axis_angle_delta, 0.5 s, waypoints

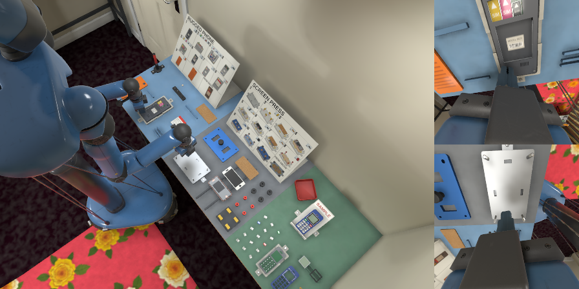R 367 -271 90, 0 0 -100, -99 -15 1, 0. L 330 101 28, 0 0 -100, -38 -93 0, 3. Base. Camera 151 -775 1407, 25 31 -92, 79 -62 0

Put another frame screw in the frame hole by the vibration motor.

right position: 0.0 0.1 0.1; gripper: 0.0
left rotation: 0.89 0.40 0.22 0.2; gripper: 1.8
base: 0.0 0.0 0.0
